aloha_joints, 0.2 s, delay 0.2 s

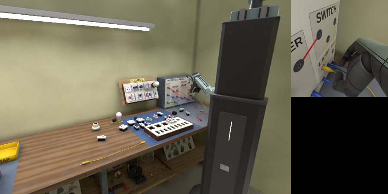R joints -54 26 88 -27 -78 77, 547 521 145, 13 44 -89, 96 -28 0, 7, tips 21 38 128, 24 75 131, 8 52 80, -13 50 70. Torso joints 672. Base. Camera -1069 -131 551, 75 60 -26, 63 -78 0
[-0.946, 0.452, 1.533, -0.473, -1.358, 1.345, 0.06, 0.021, 0.038, 0.128, 0.024, 0.075, 0.131, 0.008, 0.052, 0.080, -0.013, 0.050, 0.070, 0.672, 0.000, 0.000, 0.000]

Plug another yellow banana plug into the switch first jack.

[-0.784, 0.271, 1.818, -0.126, -1.321, 0.840, 0.07, 0.022, 0.037, 0.128, 0.023, 0.076, 0.131, 0.008, 0.052, 0.089, -0.013, 0.049, 0.079, 0.672, 0.000, 0.000, -0.001]
